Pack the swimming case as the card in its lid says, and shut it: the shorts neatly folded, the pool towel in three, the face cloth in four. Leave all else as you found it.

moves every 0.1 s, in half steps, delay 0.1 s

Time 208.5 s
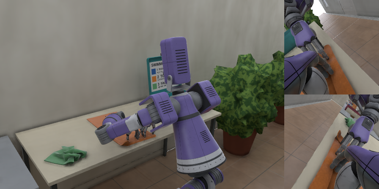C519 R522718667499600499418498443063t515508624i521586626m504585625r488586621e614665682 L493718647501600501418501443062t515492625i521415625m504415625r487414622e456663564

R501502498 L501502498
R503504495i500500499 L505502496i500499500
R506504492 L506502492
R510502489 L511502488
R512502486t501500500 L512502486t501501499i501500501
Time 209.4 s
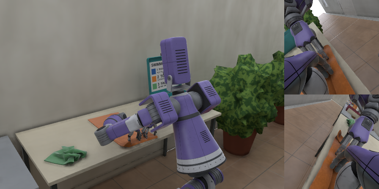C519 R525718662499600499418498444063t514508624i521586625m504585625r488586621e617665681 L497718643501600501418501443062t515492624i521415626m504415625r487414622e456664561

R512502486t502501500 L513502484t501501501
R512502486 L513502484
R512502486 L512502486
R512502486 L512502486
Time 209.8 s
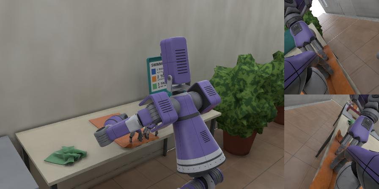C519 R528718659499600499418499443062t515508624i521586625m504585625r488586621e620665681 L499718640501600501418501443063t515492624i521415626m504415625r487414622e456664558

R512502486t501500500i500500501 L512502486
R512502486 L512500486
R512502486 L511502483
R510502485i499500500 L511502483t500500501
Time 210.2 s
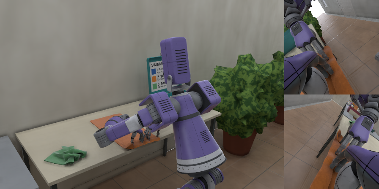C519 R530718656499600499418499443062t515509624i521586626m504585625r488586621e622665680 L502718637501600501418501443063t515492624i521415626m504415625r487414622e456664556

R512502486 L512502486t500500501
R512502486t501499500 L512502486t500500499i500499499
R512502486 L513502484t500498500i500501500m500501500r500504500
R512500486t500499500 L513502484t501490499i500505500m500503500r500505500
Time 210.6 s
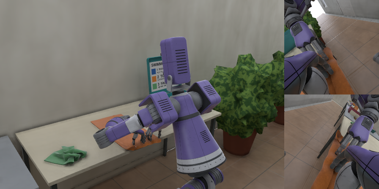C519 R533718653499600499417498444062t516508624i520586626m504585625r488586621e624665679 L504718633501600501418501443062t515492625i521415625m504415625r487414622e456664554

R512500486t499500500 L512500486t501483499i500510500m500506500r500506500
R509492487 L512492486t501489499i500507500r500504500
R508474488 L511476488i500505499m500506499r500507500
R506462492 L511462488t499508500i500497500m501500500r500499500
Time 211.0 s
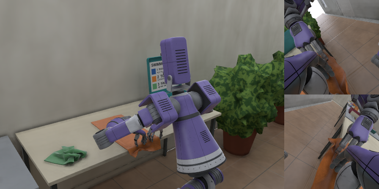C519 R535717650499600499417498444063t515508624i520586626m504585625r488586621e626665679 L507717630501600500418501443042t516478624i521423625m504420625r487421622e456663551

R506460492 L509460487t499514500i500491500m500493500r500492500
R503462499500504500500 L499462493500496500500t500512501e490478493
R494466515500512500500 L483464503500486500500e490476493
R488468528500518500500 L470466510500480500500
